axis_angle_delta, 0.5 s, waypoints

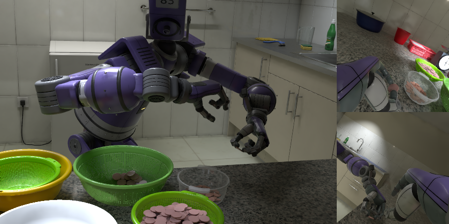R 456 -264 217, 31 52 -80, 44 66 61, 19, tips 15 23 124, 15 71 126, 6 43 74, -10 40 66. L 503 -194 89, -37 -76 -54, -90 43 2, 8, tips 18 -29 106, 18 -62 108, 6 -44 67, -10 -42 60. Camera 879 -1285 546, -47 83 -29, 86 51 5

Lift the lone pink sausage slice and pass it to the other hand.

right position: 3.0 3.6 -5.0; rotation: 0.31 -0.56 0.76 4.7; gripper: 1.9; thumb: 0.0 0.0 0.0; index: 0.0 0.0 0.0; middle: 0.0 0.0 0.0; ring: 0.0 0.0 0.0
left position: 0.1 -0.1 2.4; rotation: -0.90 0.35 -0.25 11.9; gripper: 0.7; thumb: 0.0 -0.2 -0.1; index: 0.0 0.2 -0.2; middle: 0.0 0.0 0.0; ring: 0.0 0.0 -0.1
